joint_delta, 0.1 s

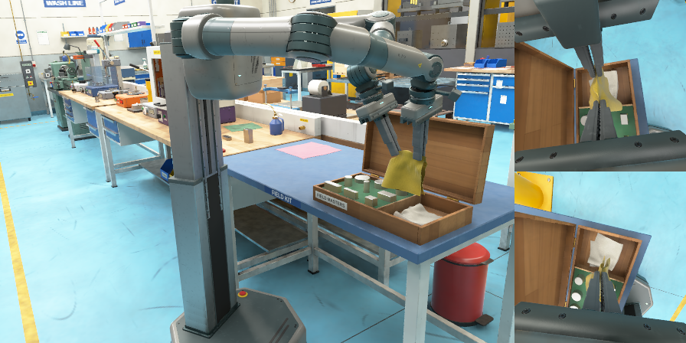R joints 89 18 -105 74 103 -65 -104, 698 -39 225, -3 23 -97, -41 -89 -20, 4. L joints 92 13 -112 105 -120 72 -106, 626 -3 222, 41 2 -91, -42 -88 -21, 2. Torso joints 918. Base. Camera 853 -1296 566, -46 84 -30, 88 47 -5

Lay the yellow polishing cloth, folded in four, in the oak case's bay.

R468490520444499559476496 L499493466453474490441503 T503 B500500500
